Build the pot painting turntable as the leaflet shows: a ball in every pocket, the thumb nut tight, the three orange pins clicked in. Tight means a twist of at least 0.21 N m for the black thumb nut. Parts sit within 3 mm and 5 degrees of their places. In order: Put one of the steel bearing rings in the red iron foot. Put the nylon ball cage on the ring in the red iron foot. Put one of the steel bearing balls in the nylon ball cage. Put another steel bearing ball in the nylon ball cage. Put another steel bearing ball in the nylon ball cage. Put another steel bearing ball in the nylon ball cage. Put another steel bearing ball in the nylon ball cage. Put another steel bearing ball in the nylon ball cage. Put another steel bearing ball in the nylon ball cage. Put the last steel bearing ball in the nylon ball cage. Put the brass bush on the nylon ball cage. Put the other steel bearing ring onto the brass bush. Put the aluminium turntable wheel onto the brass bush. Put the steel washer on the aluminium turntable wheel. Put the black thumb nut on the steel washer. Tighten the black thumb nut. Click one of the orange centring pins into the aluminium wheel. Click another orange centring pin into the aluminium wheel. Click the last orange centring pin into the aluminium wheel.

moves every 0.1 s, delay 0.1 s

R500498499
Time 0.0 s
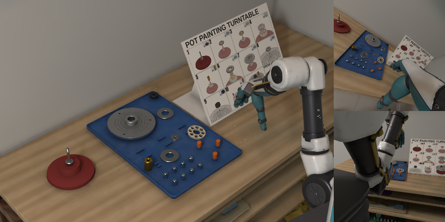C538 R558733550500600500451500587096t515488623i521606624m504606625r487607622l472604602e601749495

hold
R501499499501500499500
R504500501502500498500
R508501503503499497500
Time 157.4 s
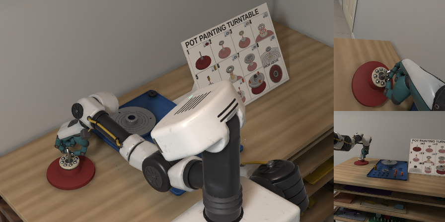C538 R429781561500600500402500521006t518531607i518559607m507544565r490542559l479541553e501731495

Rt500497500i499509500m500500506r500500503l500498503
Ri499508500r500500504
Ri500502500m499500505r500500503l500499504
Ri500499501m499500503
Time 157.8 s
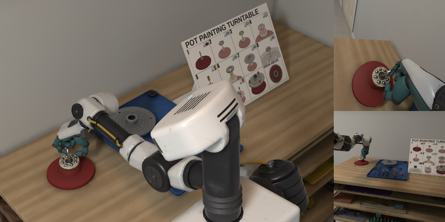C538 R429782561500600500402500521012t518528606i517568607m507544571r490541562l478539557e501731495

Ri500497500r500500502
R500489498i500498500m500500502r500500502l501500501
R500478498l501500501
R500463499r500499501
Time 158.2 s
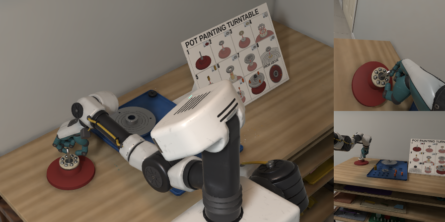C538 R429777561500600500402500521011t518529606i517565608m506543574r490541565l479539559e501731495

R501454498r500499501
R501453498
R501463498
R500477499
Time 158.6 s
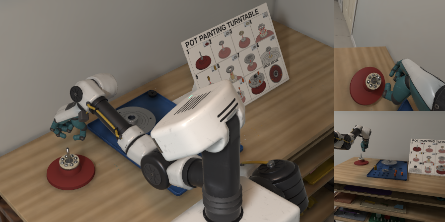C538 R429762561500600500402500521011t518529606i517565608m506543574r490540566l479539559e500728496

R500489499
hold
hold
hold
hold
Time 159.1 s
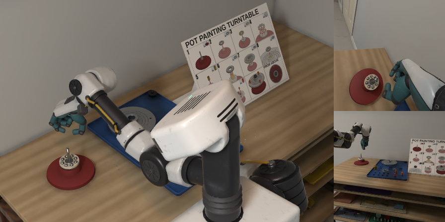C538 R429760561500600500402500521011t518529606i517565608m506543574r490540566l479539559e500727496

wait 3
Ri500500501
Rt500496506i499506508m500500507
Rt500484515i500519516m499504524
Rt500470517i502532515m498528544
Rt498466511i505533507m500552542
Rt498475503i506521501m501554526
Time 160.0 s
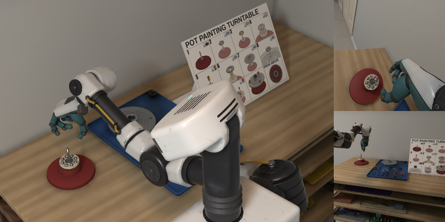C538 R429760561500600500402500521065t518501624i519597625m504567618r490540566l479539559e500727496

Rt498488499i505508499m502536507
Rt499495499i503502500m501518501
Rm500508500
Rm500504500
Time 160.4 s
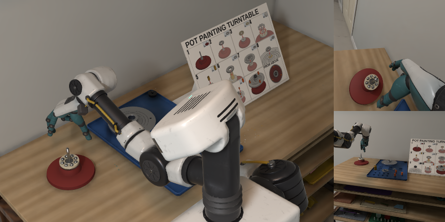C538 R429760561500600500402500521096t516488623i524606624m506605626r490540566l479539559e500727496

R504498498t499508501i500488501m500491499
R516498497500499500500t499514501m500489499
R530499498500497500500t499515501i500487500m500488500
R545499498500496500500t500512500i500489500m500487500
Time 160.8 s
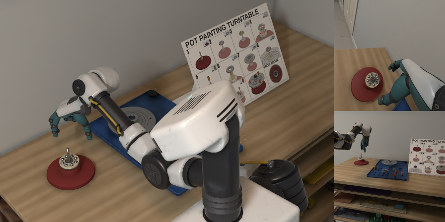C538 R435760561500600500402500519079t515501624i524593625m506595625r490540566l479539559e503732496

R556498498500495500500t500512500i500488500m500487500
R561498497500494500500t500513500i500488500m500488500
R562498498500494499500t500513500i500488500m500488500
R562499498499494499500t501506500i500498500m500497500
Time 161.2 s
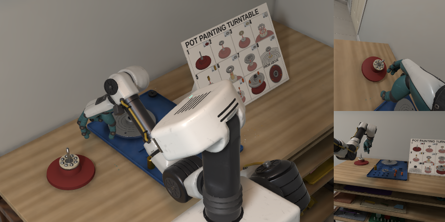C538 R457760561499600501401499512049t515515624i524579625m506580625r490540566l479539559e518746499

R562498498499494499500t500498500i500499500m500499500
R561498498499494500500t500500499i500498500m500499500
R557498498499494500500t501516497i499489498m500490498r500500499l500500498
R545498498499495500500t500501500i500499500m500498500r500500501l500499500
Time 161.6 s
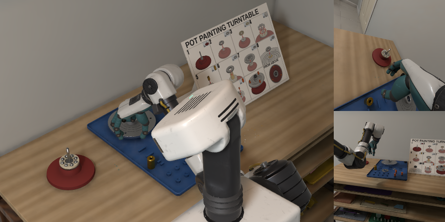C538 R480760561500600501400500505041t515519624i524574625m506576625r490540565l479539559e540752504

R531498498t501515498i499493499m500493499r500500499l500500499
R516498498t499494501i501503501m500502501r500500501l500500501
hold
hold
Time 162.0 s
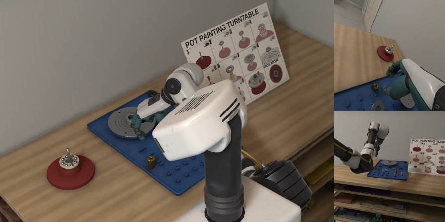C538 R489760560500600500400500502037t515521624i524573625m506574625r490540566l479539559e550752505

Ri500502500
hold
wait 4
R500500499
R500509500
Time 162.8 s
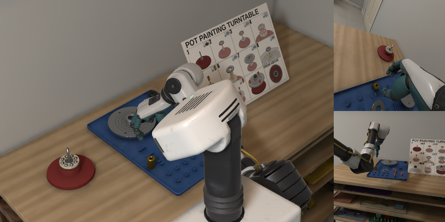C538 R489760560500600500400500502040t515519624i524574625m506574625r490540566l479539559e550752505

R500520500
R500531500
R500536500
R500535499
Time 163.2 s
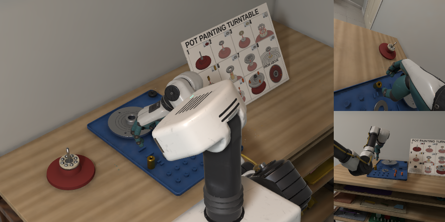C538 R489773561500600500400500502040t515519624i524574625m506574625r490540566l479539559e551756502

R500529499501499500500
R500522499
R500518499
R500514499
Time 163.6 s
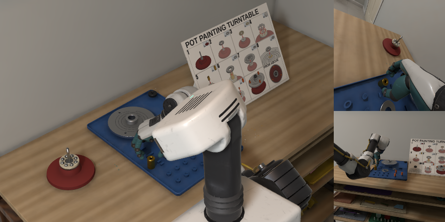C538 R489782561500600500400500501040t515519624i524574625m506574625r490540566l479539559e552758499

R500511499
hold
hold
hold
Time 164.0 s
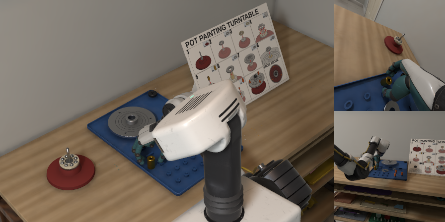C538 R489785561500600500400500501040t515519624i524574625m506574625r490540566l479539559e552759498

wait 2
Rt500505500i500495500m500496500
hold
Rm500496500
Rt500504500i500495500m500496500
Ri500495500m500496500
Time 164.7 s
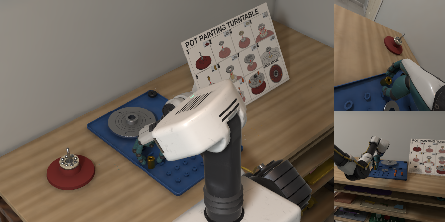C538 R489785561500600500400500501031t515524624i524570625m506570625r490540566l479539559e552759498

Rt500503500m500496500
Rt500503500i500495500m500496500
Rt500503500i500495500m500496500
Rt500503500i500495500m500496500
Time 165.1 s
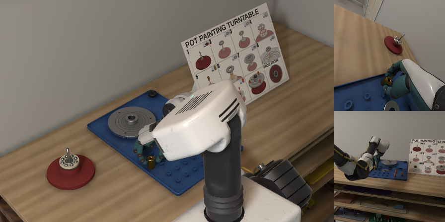C538 R489785561500600500400500501022t515527624i524564625m506565625r490540566l479539559e552759498

Rt500504500i500501500m500496500
Rt500499500i500501500m500495500
Rt500501500i500498500m501500500
Rt501507499i499494499m500498499r500500499l500500499
